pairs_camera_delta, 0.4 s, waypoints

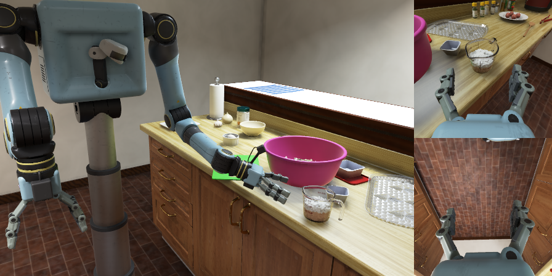R -319 198 667, 0 95 30, 85 -16 50, 104. L 264 167 1083, 92 39 -9, -22 31 -92, 104. Camera 1492, 0 -95 -30

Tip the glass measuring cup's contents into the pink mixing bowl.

R: position x=+0 y=+0 z=+0 | L: position x=+71 y=+47 z=+3 rotation rx=+0.0 ry=+0.0 rz=+0.1
